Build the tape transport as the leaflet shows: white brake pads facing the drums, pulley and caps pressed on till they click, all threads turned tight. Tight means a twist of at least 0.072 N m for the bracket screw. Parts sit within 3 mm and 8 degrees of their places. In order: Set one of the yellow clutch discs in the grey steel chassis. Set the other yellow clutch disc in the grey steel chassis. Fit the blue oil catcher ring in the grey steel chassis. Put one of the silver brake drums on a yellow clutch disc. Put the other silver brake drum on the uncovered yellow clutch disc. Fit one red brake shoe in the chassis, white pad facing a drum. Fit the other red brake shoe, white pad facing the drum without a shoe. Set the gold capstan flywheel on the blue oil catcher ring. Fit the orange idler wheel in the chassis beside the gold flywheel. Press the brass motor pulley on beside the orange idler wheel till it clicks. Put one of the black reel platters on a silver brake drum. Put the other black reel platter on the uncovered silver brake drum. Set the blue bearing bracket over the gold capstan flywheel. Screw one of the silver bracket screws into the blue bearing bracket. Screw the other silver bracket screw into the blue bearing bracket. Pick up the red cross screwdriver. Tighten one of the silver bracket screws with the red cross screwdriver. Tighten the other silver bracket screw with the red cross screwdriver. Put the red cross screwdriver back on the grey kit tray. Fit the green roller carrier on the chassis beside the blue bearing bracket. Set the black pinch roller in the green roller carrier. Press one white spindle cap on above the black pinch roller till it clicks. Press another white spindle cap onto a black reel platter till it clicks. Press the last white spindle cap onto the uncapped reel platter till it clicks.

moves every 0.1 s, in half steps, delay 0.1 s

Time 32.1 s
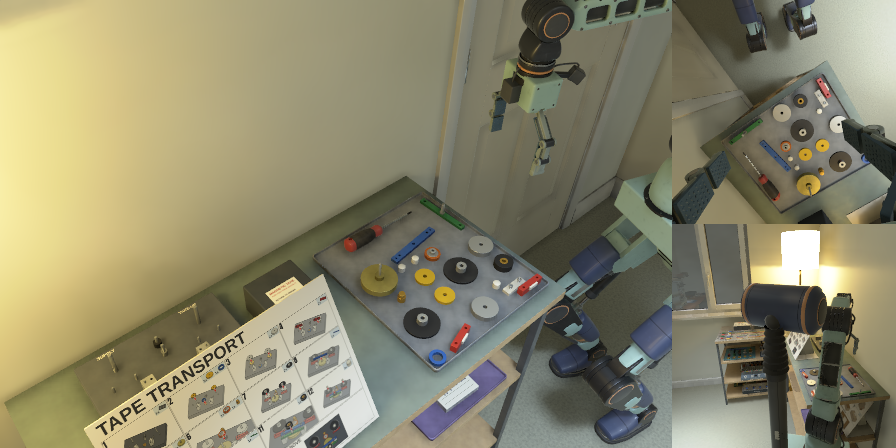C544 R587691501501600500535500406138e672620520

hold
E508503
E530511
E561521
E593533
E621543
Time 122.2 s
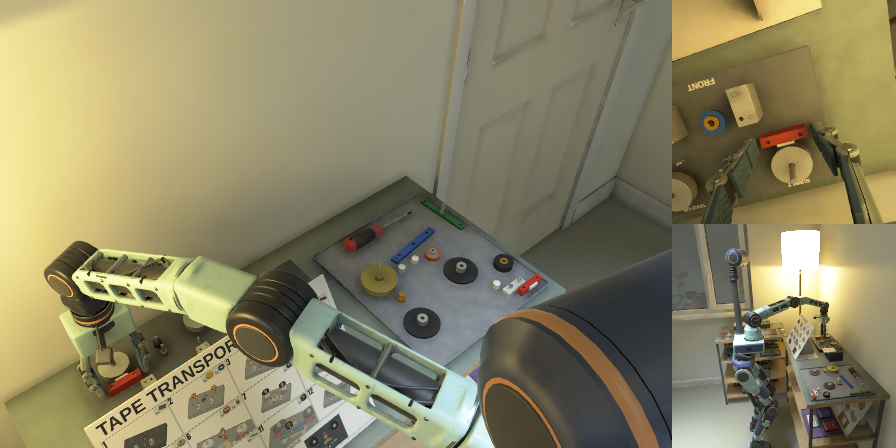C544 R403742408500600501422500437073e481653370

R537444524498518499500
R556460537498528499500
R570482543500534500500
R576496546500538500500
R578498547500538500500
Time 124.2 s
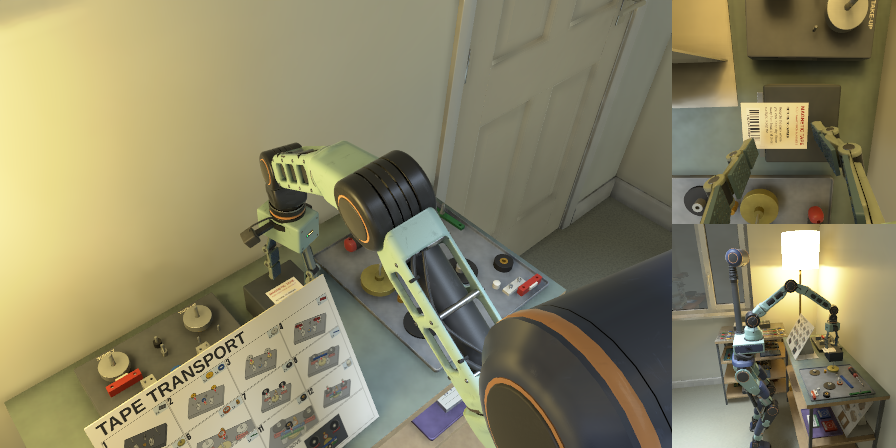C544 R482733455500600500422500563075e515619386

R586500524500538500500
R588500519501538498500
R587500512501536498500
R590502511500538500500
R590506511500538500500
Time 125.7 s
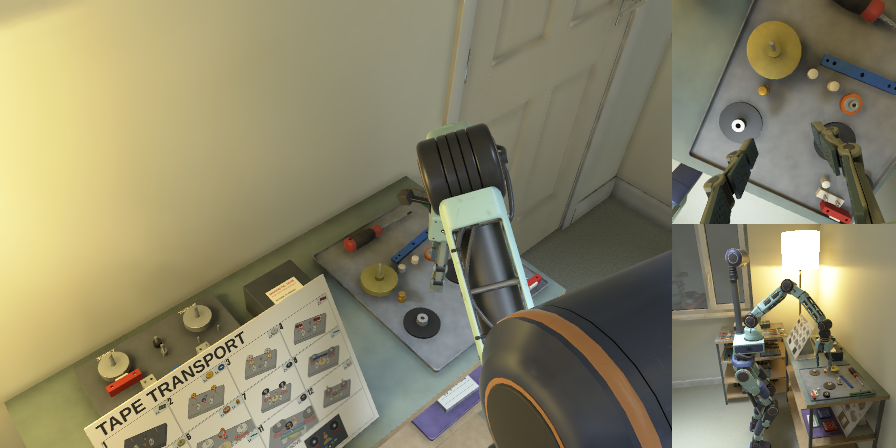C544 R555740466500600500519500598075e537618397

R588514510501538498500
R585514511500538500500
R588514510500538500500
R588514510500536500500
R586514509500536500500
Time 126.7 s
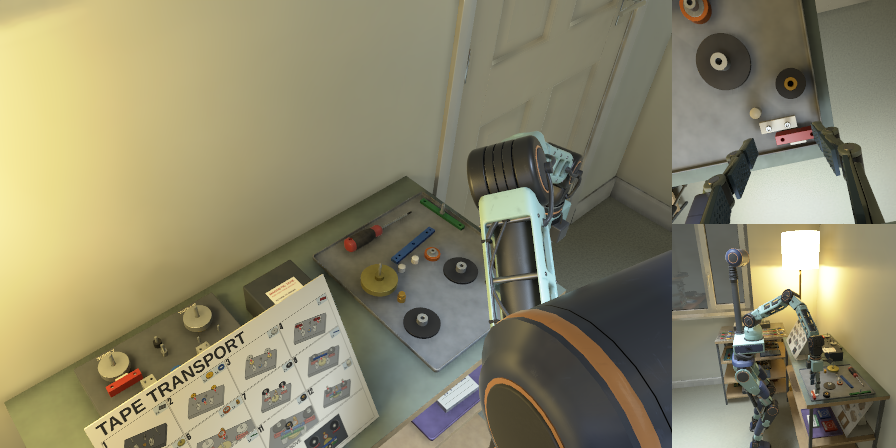C544 R600748472499600500576501564075e557633410

R516508503
hold
R500500500
hold
R500502500
R500510500
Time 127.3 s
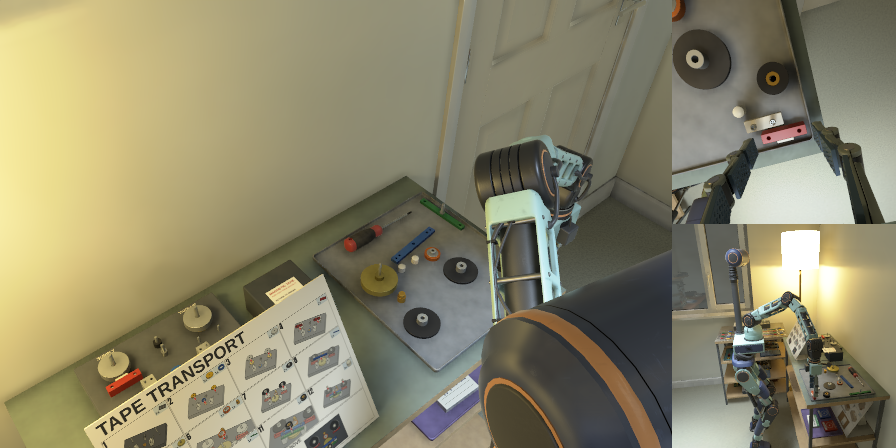C544 R602749472500600500577500563075e558634411

R500520500
R500522500
R500518500
hold
R500502500
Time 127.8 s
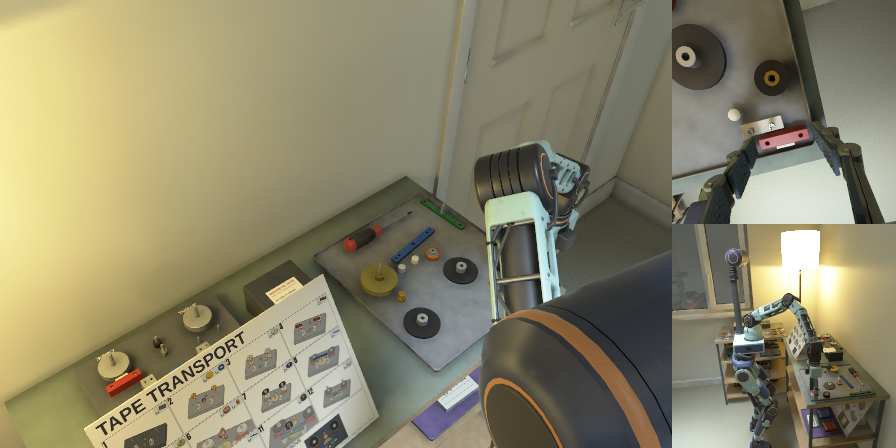C544 R602754472500600500577500563075e559637412

R500500500500500500483
hold
hold
hold
hold
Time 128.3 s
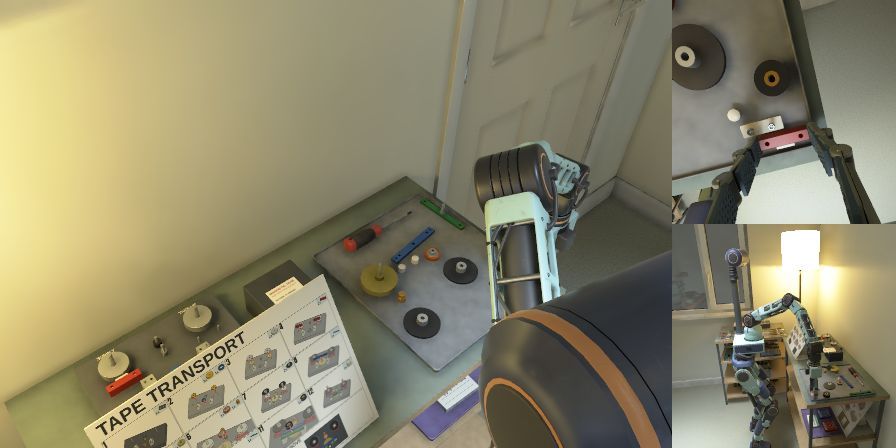C544 R602754472500600500577500563063e559637412

R500500500500500500493
R500500500500500500504
hold
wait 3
R500486500
R496470498
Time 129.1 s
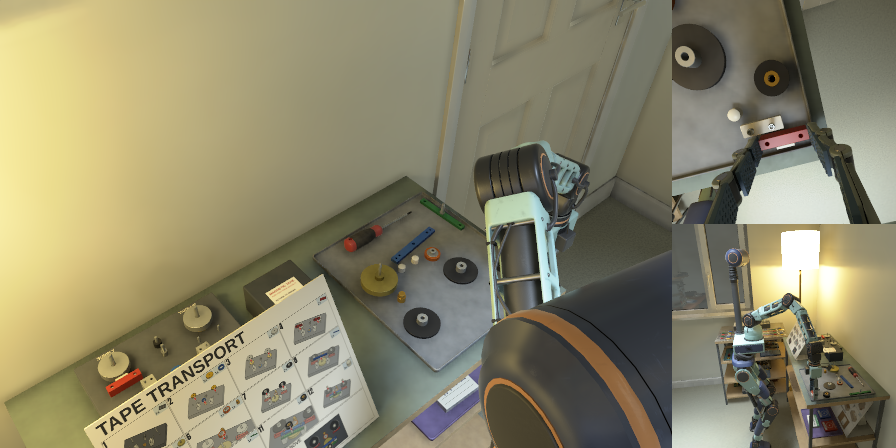C544 R602753472500600500577500563063e559636412

R478460496500490500500
R456460495500478500500
R439468494500470500500
R431478492498466499500
R429484492498462499500
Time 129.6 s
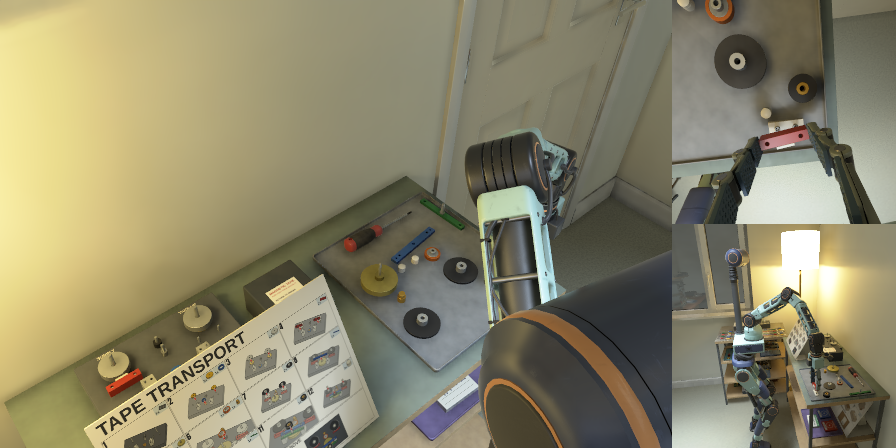C544 R590744470500600500563500578063e552627406

R426486493500462500500
R429486492500462500500
R427486491499462502500
R426488493499462502500
R428488493500462500500
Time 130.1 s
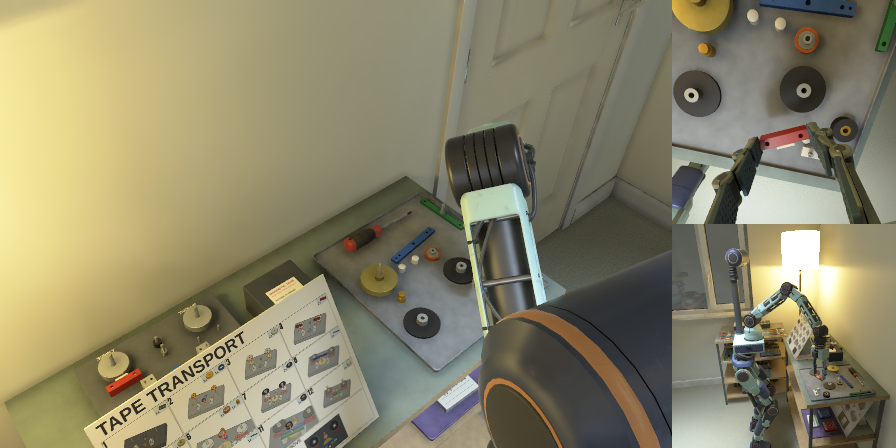C544 R570740468500600500530500595063e544620400

R428488493500464500500
R427486491498464499500
R429486492497464501500
R428486493499462502500
R429488492500462500500
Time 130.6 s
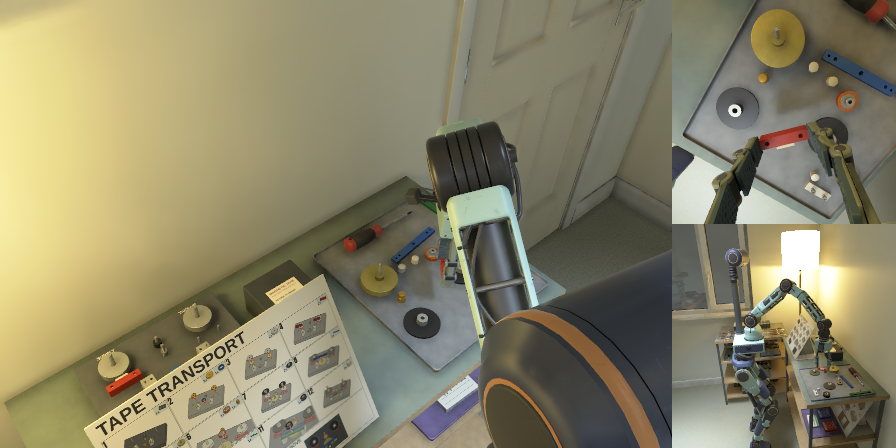C544 R550736466500600500495500600063e537616395

R427488491500462500500
R426486493500462500500
R426488493499462502500
R427488491500464500500
R429488492500464500500
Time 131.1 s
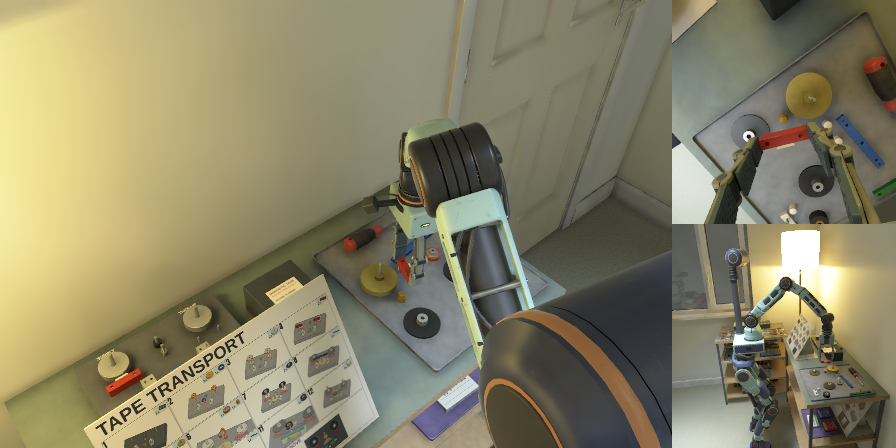C544 R531733463500600500460500592063e532613390

R426488493500462500500
R426490493499462502500
R426490493499462502500
R429492492502464501500
R429494492502464501500
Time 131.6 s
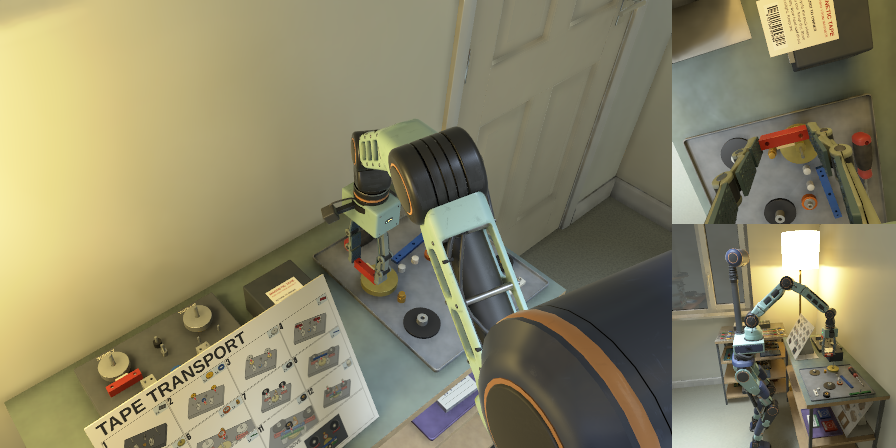C544 R511730460500600500430500572063e526613388

R426496493500462500500
R426498493500462500500
R425500490500462500500
R428498489500462500500
R427498486500462500500
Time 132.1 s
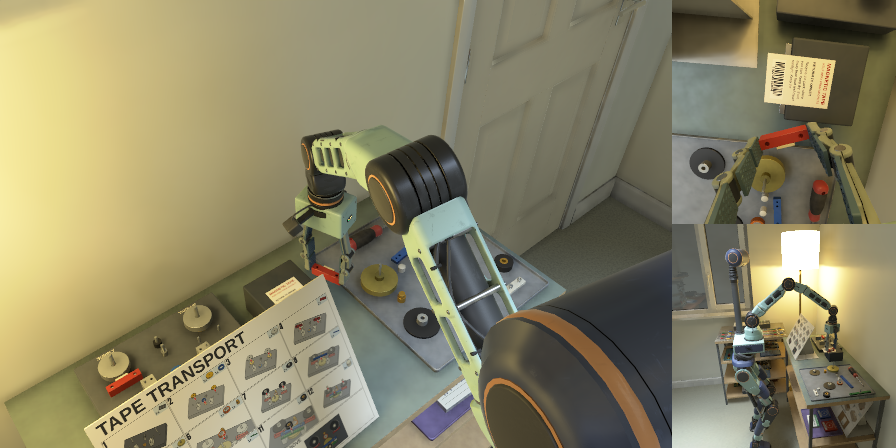C544 R491730458500600500409500542063e520616387

R429500483500464500500
R429502478499464502500
R429500476501462503500
R430500474502462501500
R434500472500464500500
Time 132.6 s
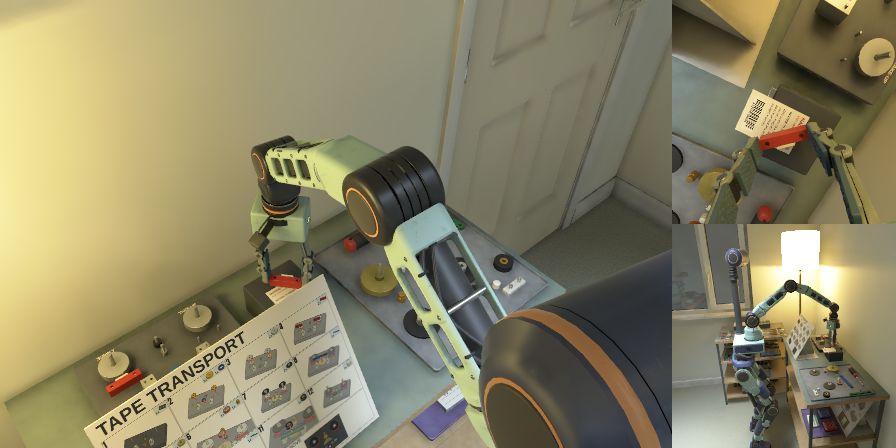C544 R471730451500600500400500507063e514620385

R433500469500462500500
R433500469500462500500
R435500470500464500500
R433500469500462500500
R434500467500462500500
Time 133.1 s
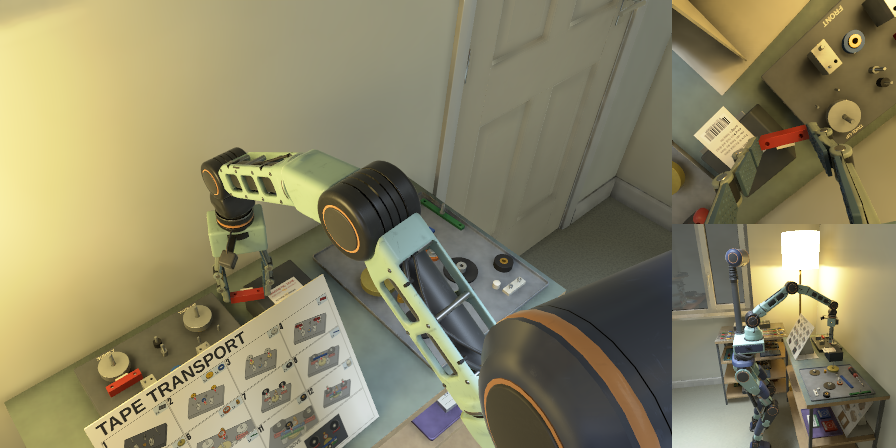C544 R453730443500600500404500472063e507624384

R434502467500462500500
R437506469499462502500
R447522476499464502500
R462540482500466500500
R480544491500478500500
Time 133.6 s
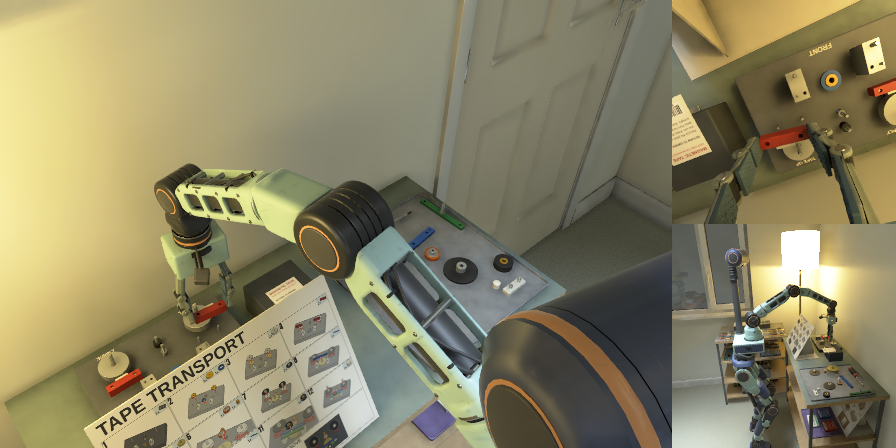C544 R438734435500600500420500440063e500631383

R493536497501490503500
R502520501
R502506501500500500500
hold
R500500500
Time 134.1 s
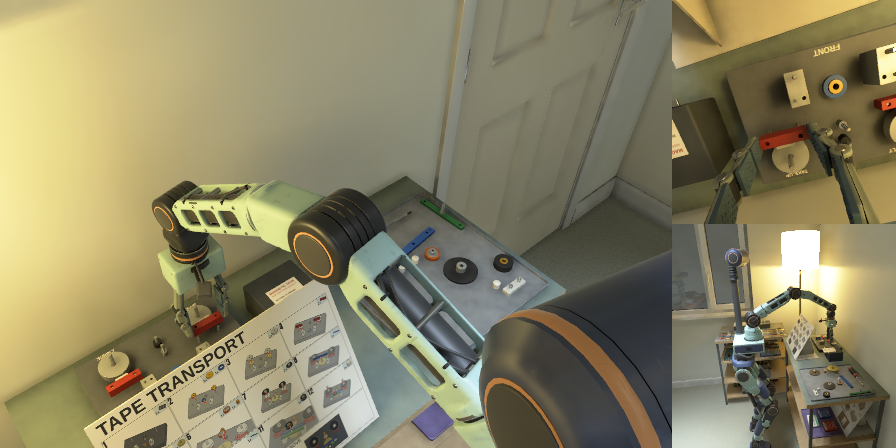C544 R437739435500600500423500437063e499633384

hold
R502506501
R501514498
R500516500500498500500
R500514500
R500512500
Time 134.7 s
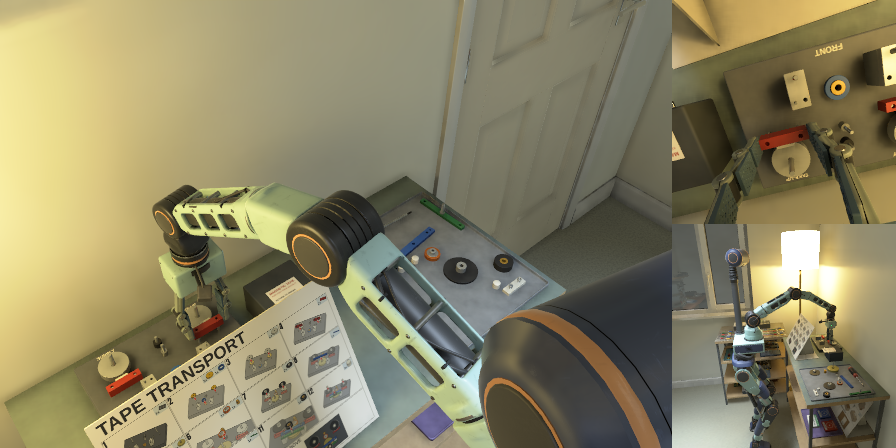C544 R437742435500600500423500436063e499635384

R500508500
R500504500
hold
hold
R500506500
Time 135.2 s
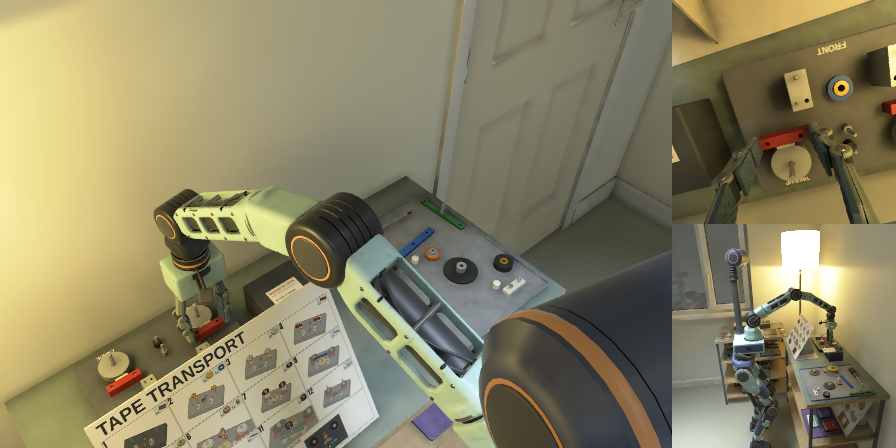C544 R437744435500600500423500436063e499635385

R500512500
R500514500
R500512500500500500510
R500506500500500500509
R500502500
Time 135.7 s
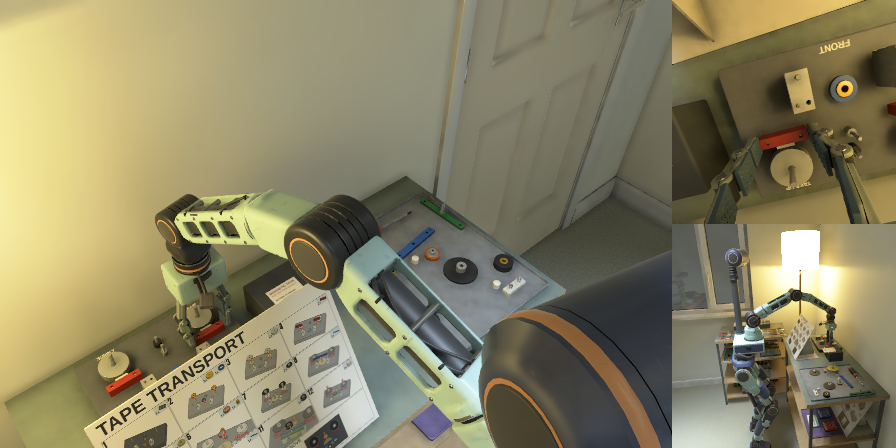C544 R437747435500600500423500436072e498637385

hold
hold
hold
R500484500
R502464501500500500460
R511442505500500500460
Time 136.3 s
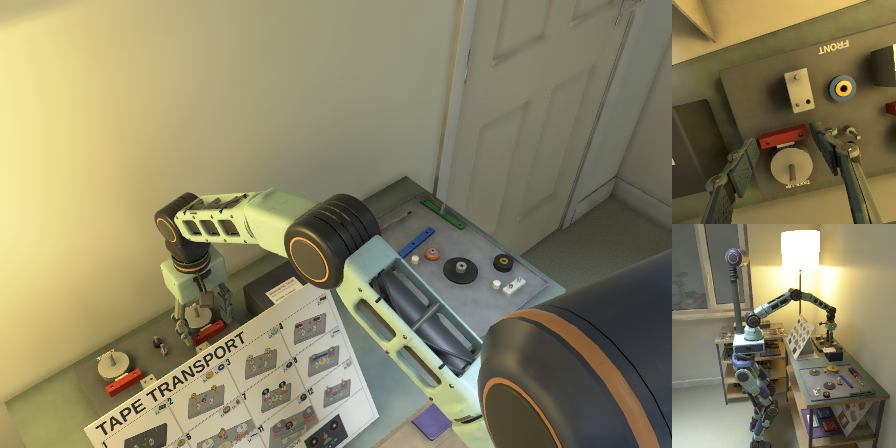C544 R437743435500600500423500436072e499635384

R525434512500500500460
R554452525500500500467
R581482539
R593498547
R593500547
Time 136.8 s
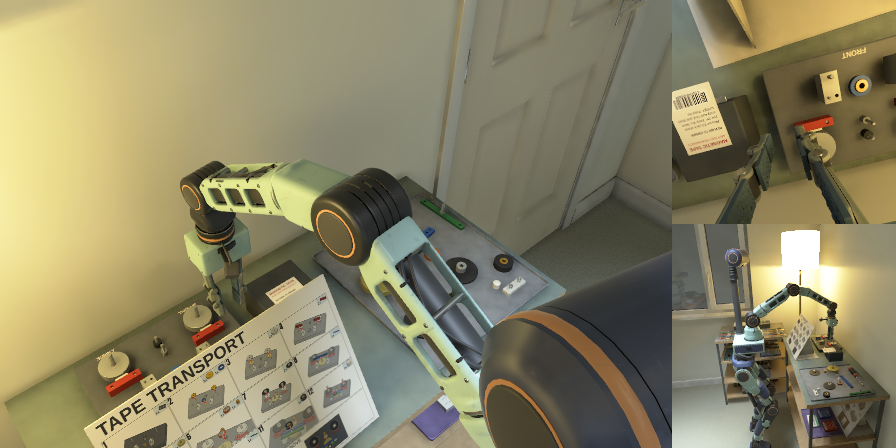C544 R454733443499600500423500436030e509625386

R592500544
R593500543
R593500543501502498500e550486521
R594500544
R593500543
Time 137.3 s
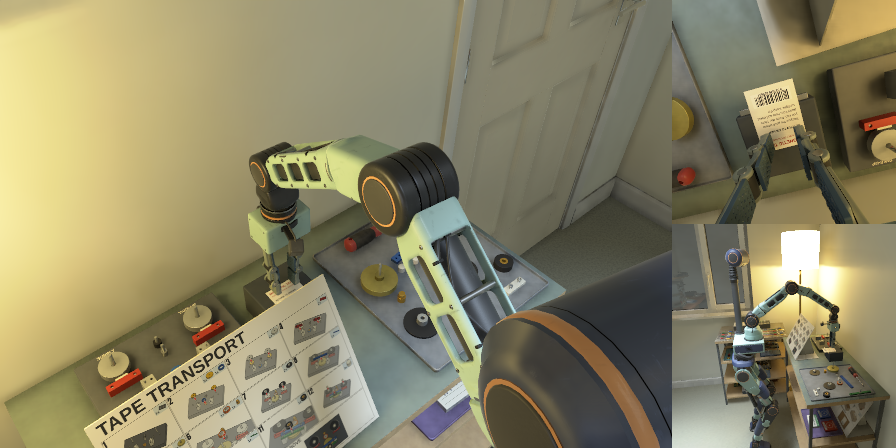C544 R479733455500600500423500437031e523620392

R593500541
R594500539
R595502537
R593506536
R593510536
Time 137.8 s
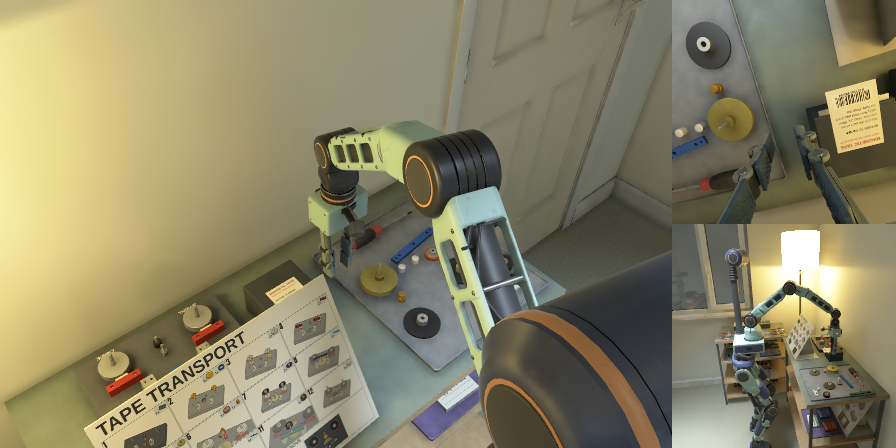C544 R505734467499600500423500437031e536619397

R582514531
R569518527
R546518519
R528516511
R509510504
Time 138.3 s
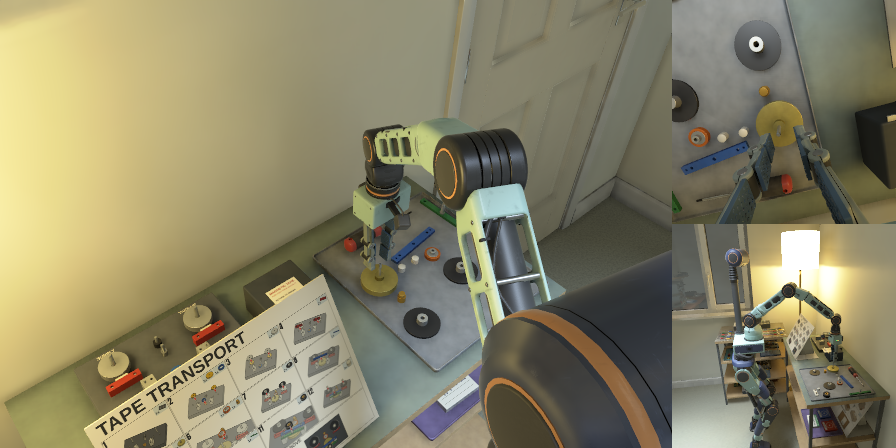C544 R521738473499600500423499437031e543622401

hold
R500500500
hold
R500502500
R502514501
R503530499
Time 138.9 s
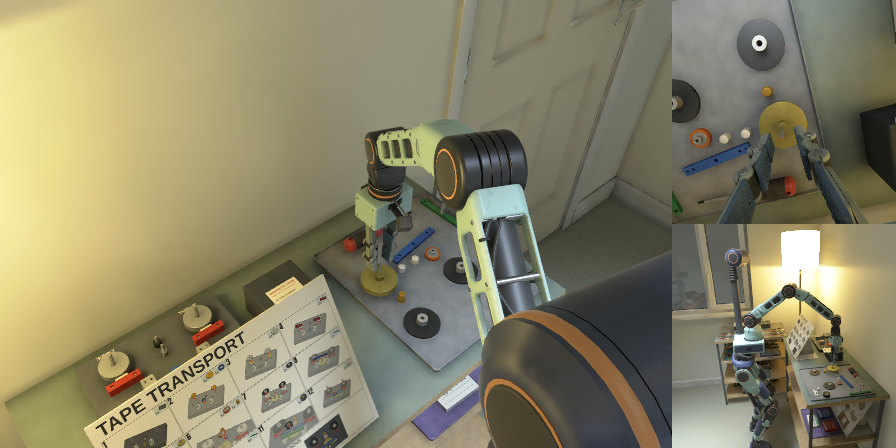C544 R521740473500600500423500437031e543622402

R503542499
R500548500
R500538500
R500522500
R500508500
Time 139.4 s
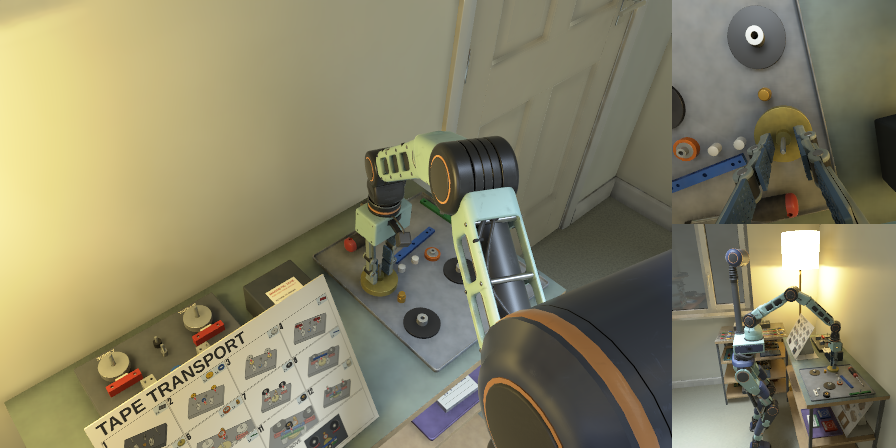C544 R522750473500600500423500437030e542627405

R500502500
R500500500500500500481
hold
hold
hold
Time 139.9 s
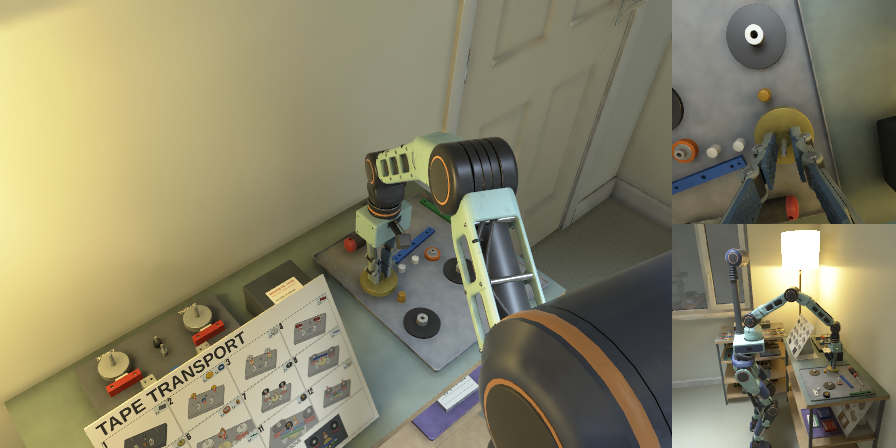C544 R522750473500600500423500437020e542628405

hold
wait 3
R500486500
R496470498
R477448492
R455432484
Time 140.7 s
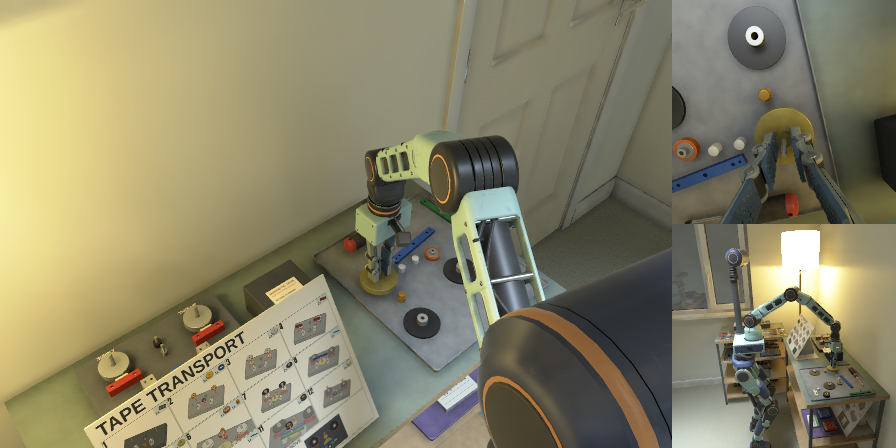C544 R521746473500600500422500437019e541624403

R436426477
R426430470
R417440466
R412452466
R404466465
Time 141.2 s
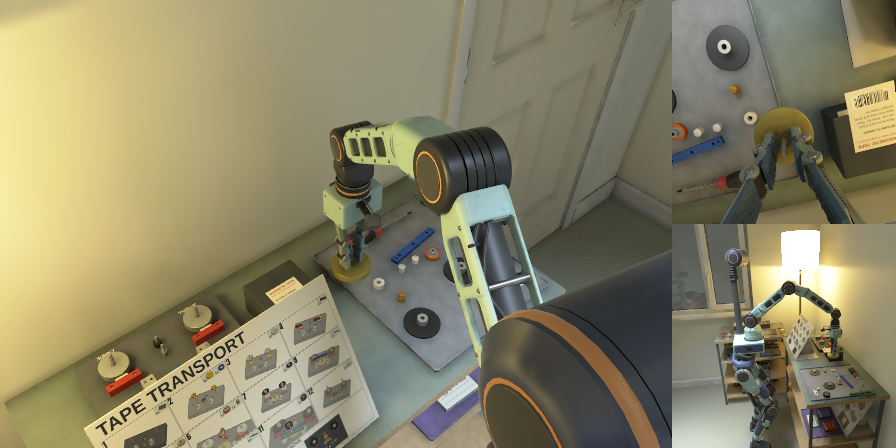C544 R502729465500600500423500437019e533616394

R404484460
R403492457
R403496453
R408498447
R410498441
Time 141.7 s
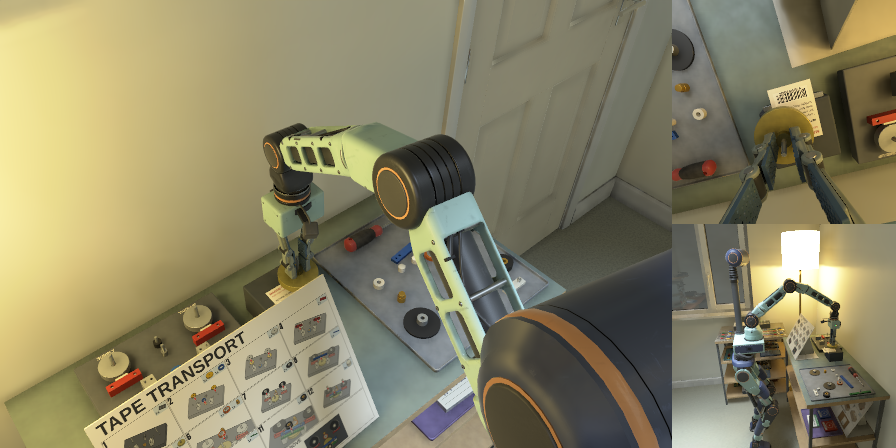C544 R475726453500600500423500437019e521617388

R415496437
R417496431
R420496430499500502500
R419498432
R417500431
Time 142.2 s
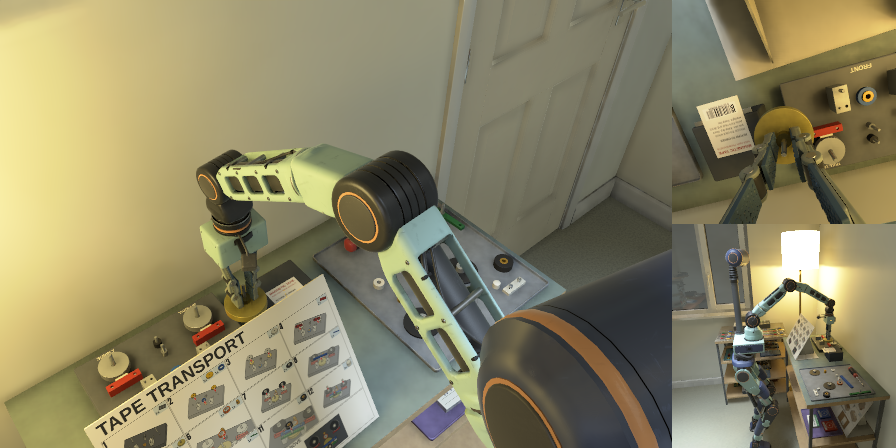C544 R453726435500600500422500437019e510618380

R418500429
R420502430
R425508434
R438528447
R460548466
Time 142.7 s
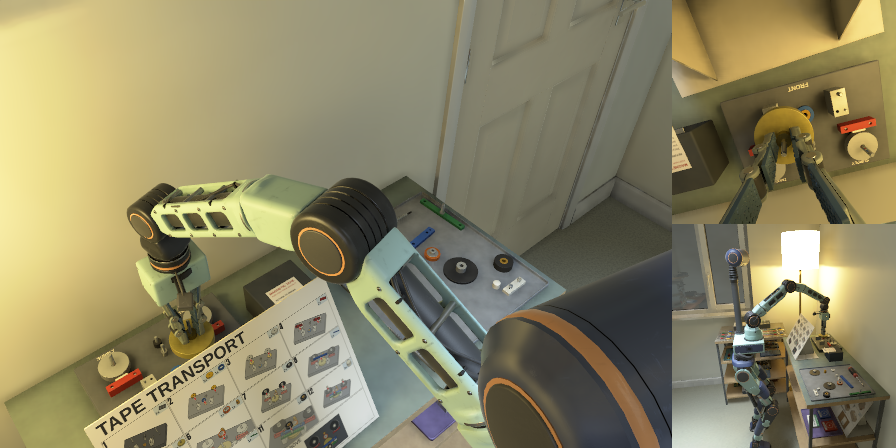C544 R431728416500600500423500437019e498624373

R481546485
R493530497
R500512500
hold
hold
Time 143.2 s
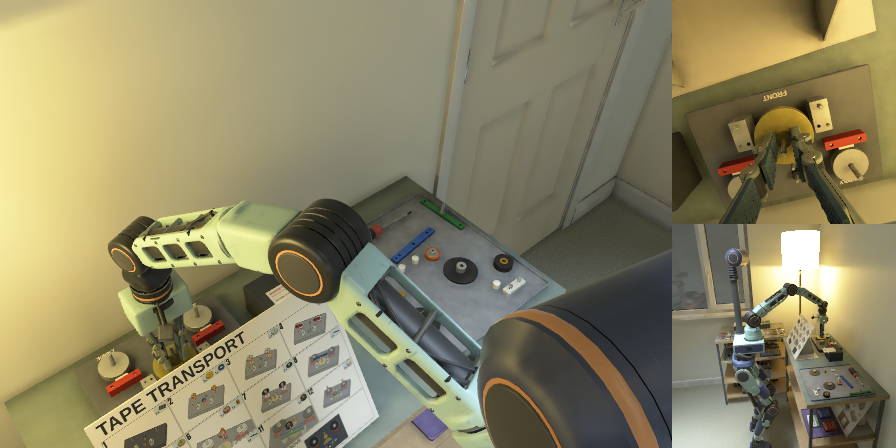C544 R427738413500600500423500437019e495628373

hold
hold
R502504501
R502510501
R502512501
R500506500
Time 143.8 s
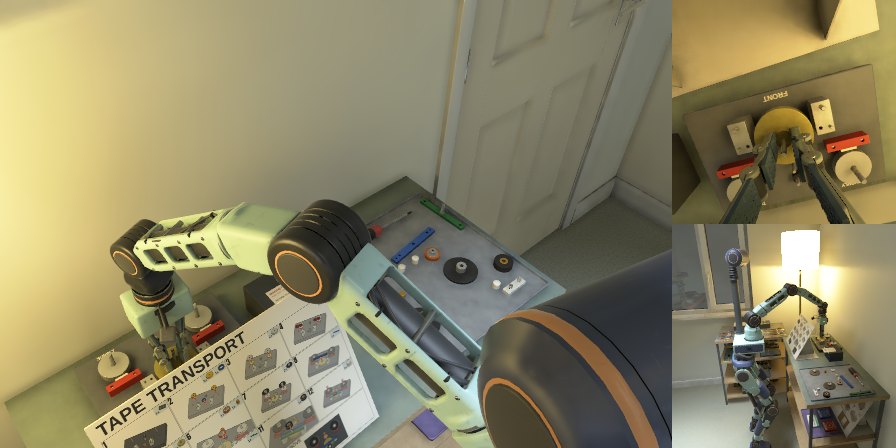C544 R427740413500600500423500437019e495629374

R500500500
hold
R500496500
hold
R500498500
R500502500
R500504500
R500504500
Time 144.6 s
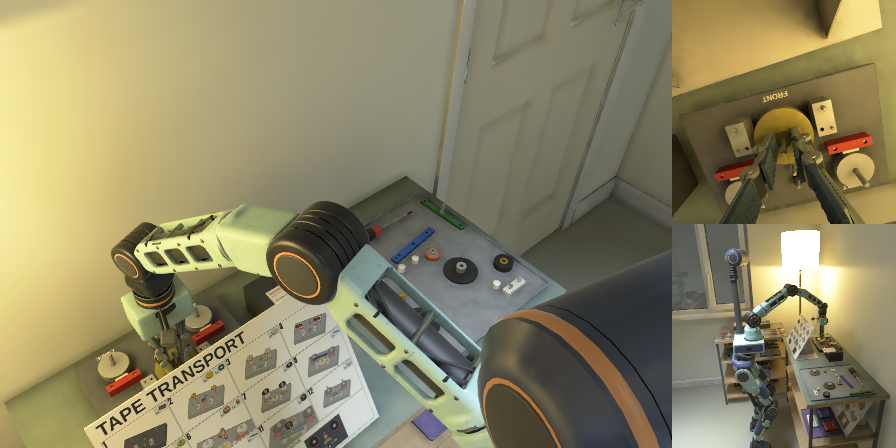C544 R427741413500600500423500437019e494630374

R500506500500500500510
R500504500500500500508
hold
hold
hold
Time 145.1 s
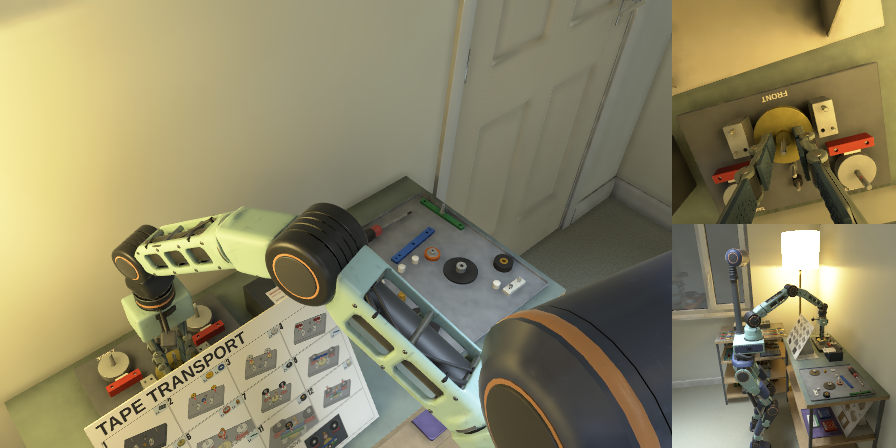C544 R427742413500600500423500437028e494630374

hold
R501484498
R502462501500500500496
R510438507
R522428519
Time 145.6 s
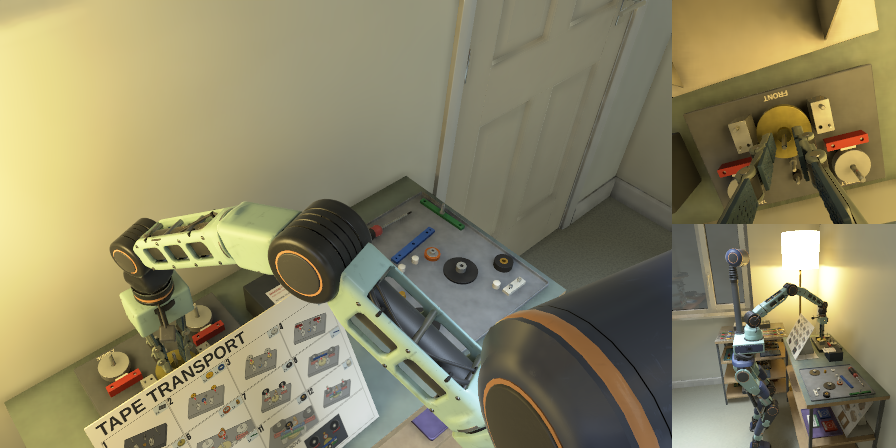C544 R428735413500600500423500437024e496626373

R546452539
R568484558
R579504567
R581504568
R580506565
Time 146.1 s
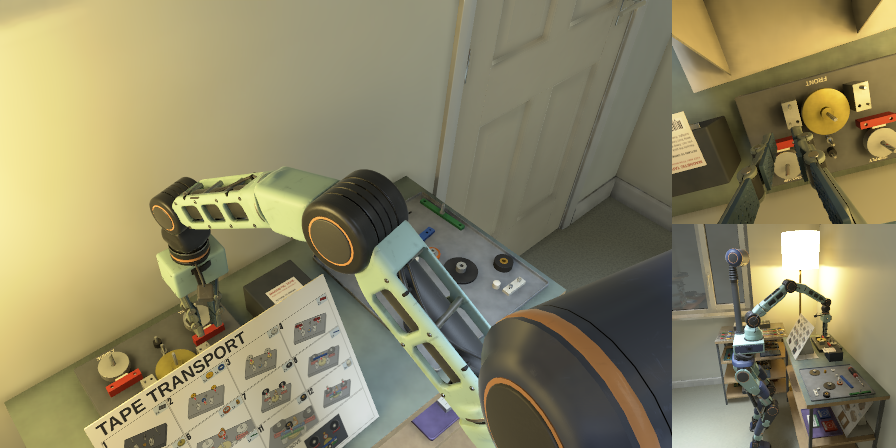C544 R445729428500600500423500437024e507620379

R581506568
R580506565
R582504566
R585506563501500498500
R586506562
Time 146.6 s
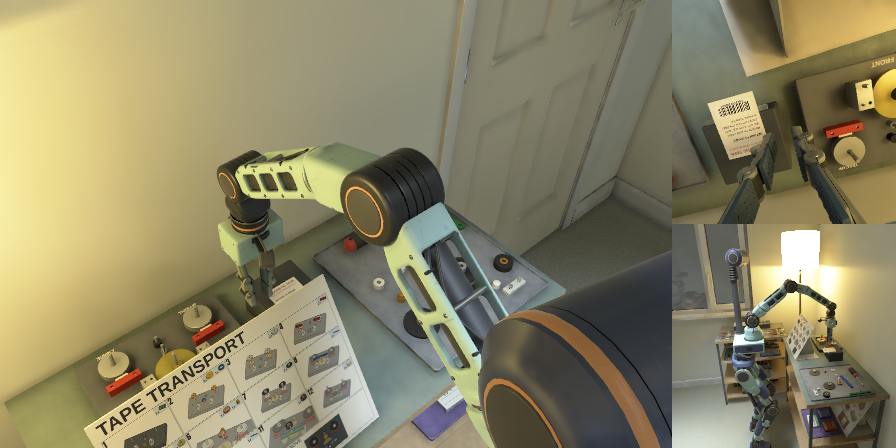C544 R467731447500600500423500437024e517619387

R588506558
R589506554
R591508551
R592508549
R592510549
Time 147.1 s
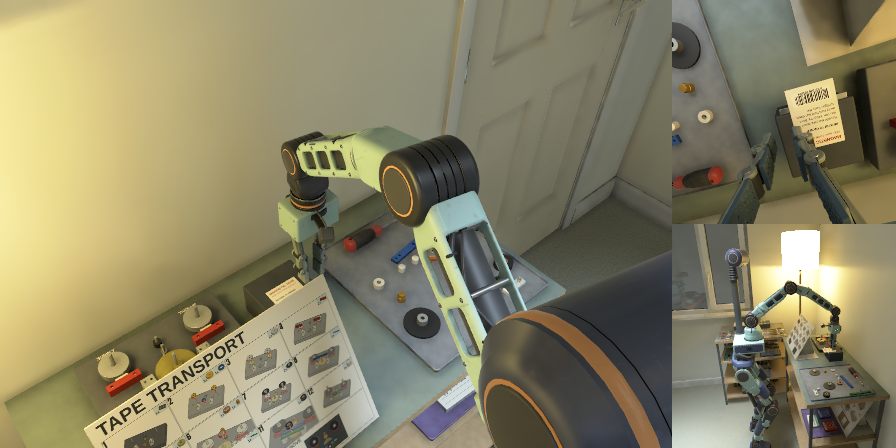C544 R492733462500600500423500437024e529619394

R592514549
R590516548
R590518548
R590520548
R590520548
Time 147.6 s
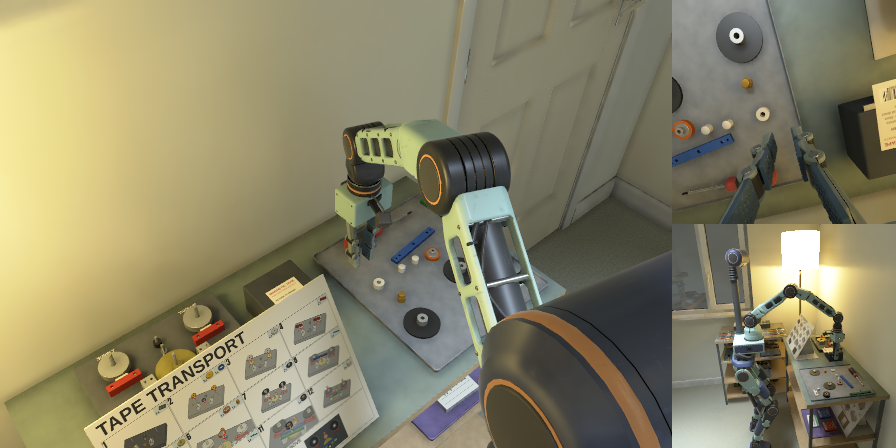C544 R517737475500600500423499437024e540624402

R590520548
R590522548
R588522547
R588522547
R580522541
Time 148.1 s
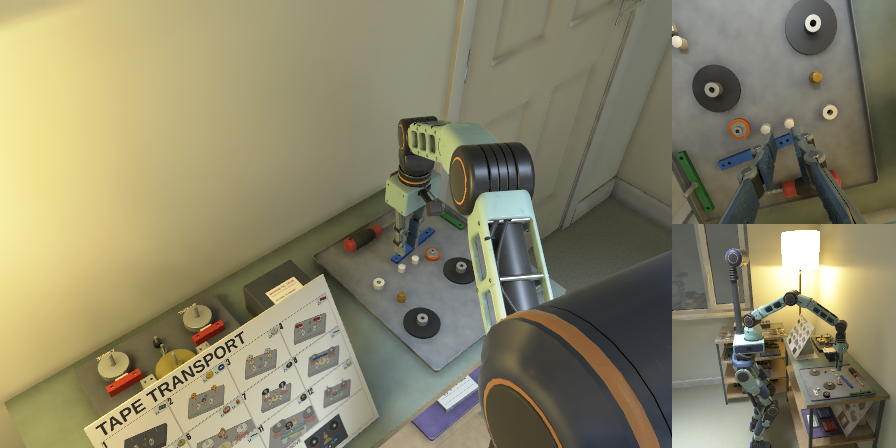C544 R541743489500600499423499437024e552634411

R569522536
R547520526
R528516515
R512508508
R504502502501500498500
